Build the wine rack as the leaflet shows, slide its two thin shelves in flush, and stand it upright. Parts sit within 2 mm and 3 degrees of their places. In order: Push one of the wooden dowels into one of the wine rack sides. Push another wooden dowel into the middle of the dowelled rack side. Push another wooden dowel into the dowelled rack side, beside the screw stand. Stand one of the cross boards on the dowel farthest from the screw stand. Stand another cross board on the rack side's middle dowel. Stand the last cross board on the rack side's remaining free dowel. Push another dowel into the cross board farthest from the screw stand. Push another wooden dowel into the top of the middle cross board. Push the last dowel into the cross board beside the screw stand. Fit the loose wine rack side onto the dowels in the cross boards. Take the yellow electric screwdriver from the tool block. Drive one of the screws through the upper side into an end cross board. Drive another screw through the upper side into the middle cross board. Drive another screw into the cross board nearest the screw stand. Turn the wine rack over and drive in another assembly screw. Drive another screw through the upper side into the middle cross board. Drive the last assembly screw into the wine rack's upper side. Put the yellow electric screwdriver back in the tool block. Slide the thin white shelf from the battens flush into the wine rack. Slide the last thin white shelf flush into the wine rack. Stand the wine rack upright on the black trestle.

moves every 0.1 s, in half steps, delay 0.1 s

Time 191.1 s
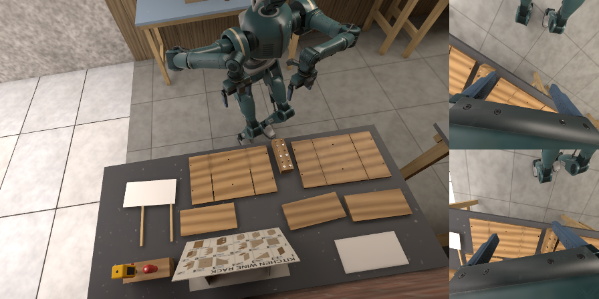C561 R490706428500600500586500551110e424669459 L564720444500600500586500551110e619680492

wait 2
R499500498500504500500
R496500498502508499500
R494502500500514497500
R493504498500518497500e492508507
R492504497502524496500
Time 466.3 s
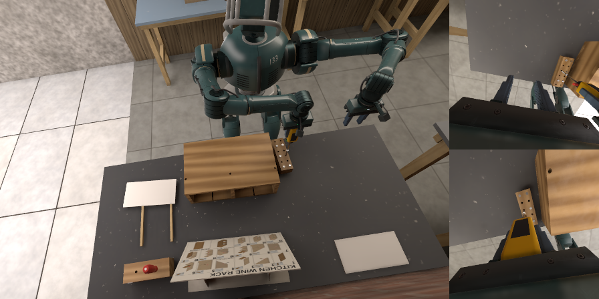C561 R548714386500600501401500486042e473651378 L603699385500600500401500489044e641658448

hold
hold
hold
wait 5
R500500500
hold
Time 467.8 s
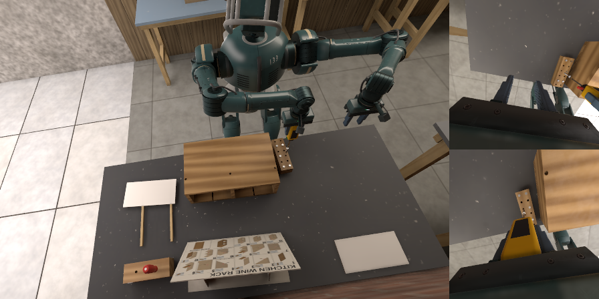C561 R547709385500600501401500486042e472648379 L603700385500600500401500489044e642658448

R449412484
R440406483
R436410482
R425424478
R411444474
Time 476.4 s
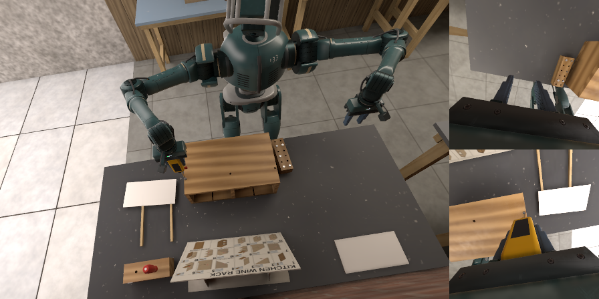C561 R430701346498600499402498483042e389663408 L603699385500600500401500489044e642658448

R497534497
R499534498
R499534498
R497536497
hold
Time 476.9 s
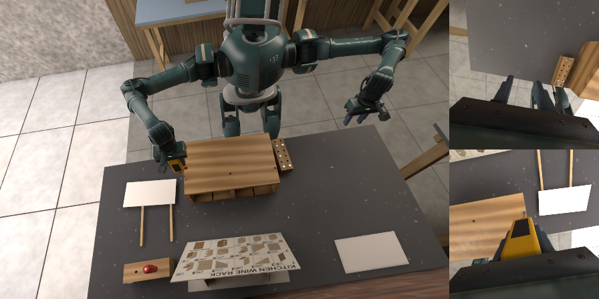C561 R430702346498600499402498482042e389663408 L603699385500600500401500489044e642658448

hold
R499534498
R499536498
hold
hold
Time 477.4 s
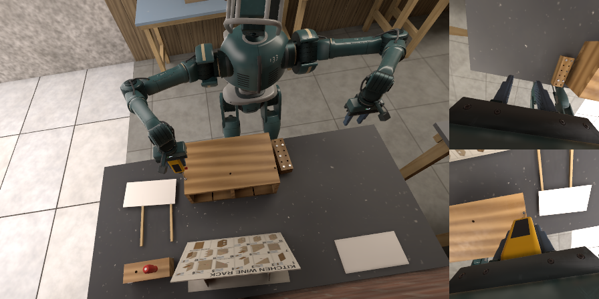C561 R430702346498600499402498482042e389663408 L603699385500600500401500489044e642658448

R496534498
R496536498
hold
hold
R497534497
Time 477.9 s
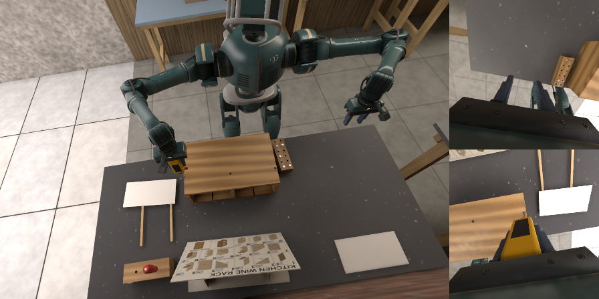C561 R430703346499600499402499482042e389663408 L604699385500600500401500489044e642658448

R497536497
hold
hold
R499536498
hold
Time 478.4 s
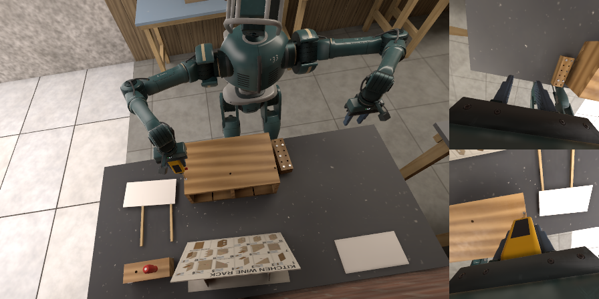C561 R430703346499600499402499482042e389663408 L603699385500600500401500489044e642658448

hold
R496534498
hold
hold
hold
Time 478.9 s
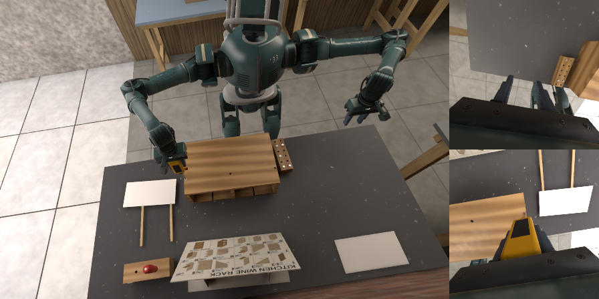C561 R430704346499600499402499481042e389664408 L603699385500600500401500489044e642658448

R497530497503506497500
R497526497503500497500
R499520498502498499500
R499510498
R499500498502498499500
R499490498
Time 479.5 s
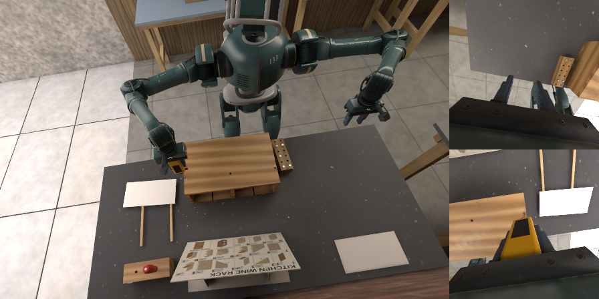C561 R430704346499600499402499479042e389664408 L603700385500600500401500489044e642658448

R500472500500498500500
R504456502
R519460507
R540472510
R573484516
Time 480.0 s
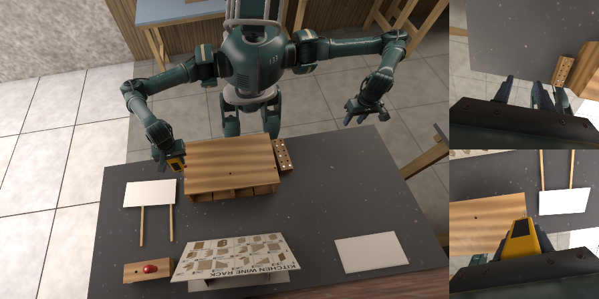C561 R431697346500600500402500478042e390662407 L603699385500600500401500489044e641658448

R598492521500502500500
R612498524e537482460
R613500526500502500500e542480457
R613498526500502500500e550474456
R613498526502504499500
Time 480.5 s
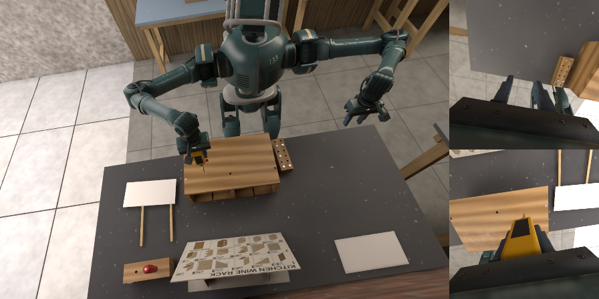C561 R455696352499600499402499479042e398658398 L603699385500600500401500489044e641658448

R615498525
R612500524500502500500
R612498524499502498500
R612498524499502498500
R612498524500502500500
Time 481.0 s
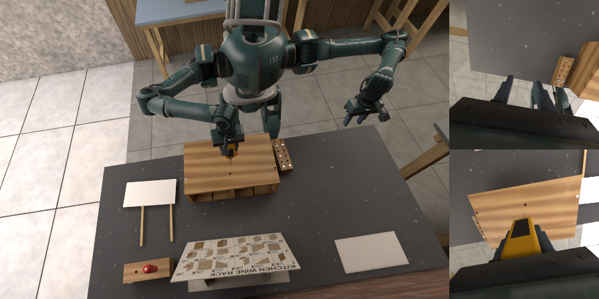C561 R484696358499600500402499482042e415652386 L603699385500600500401500489044e641658448

R613498526500502500500e593478469
R612498524e594478476
R612498524499504498500
R612498524
R612500524
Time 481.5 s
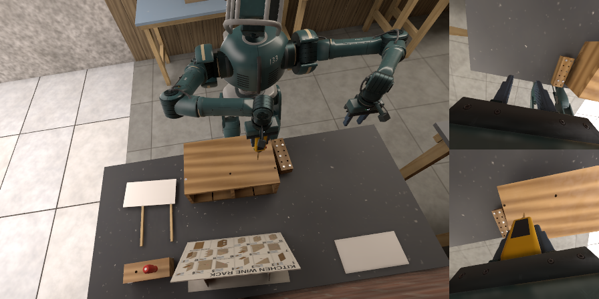C561 R511696364499600500401499483042e439648378 L603699385500600500401500489044e641658448

R609516524500502500500
R604534521
R588560519
R571580515
R555592511
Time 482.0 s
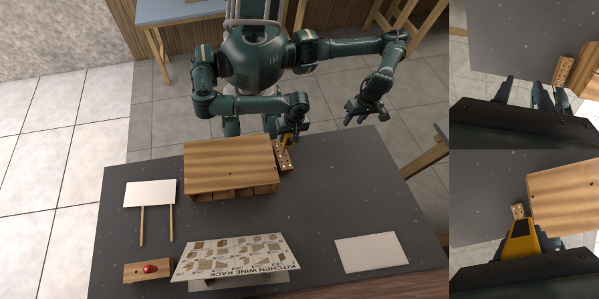C561 R541702371499600500401499485042e466650377 L603700385500600500401500489044e641658448

R541590507
R524574503
R508550501
R500524500
R497508500
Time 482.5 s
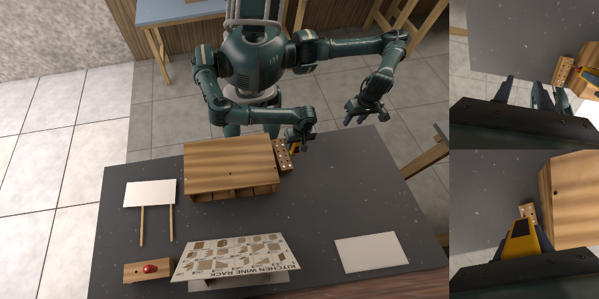C561 R550722373499600500401499486042e475660377 L603700385500600500401500489044e641658448

hold
hold
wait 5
R502506490
R505512482
R507514486
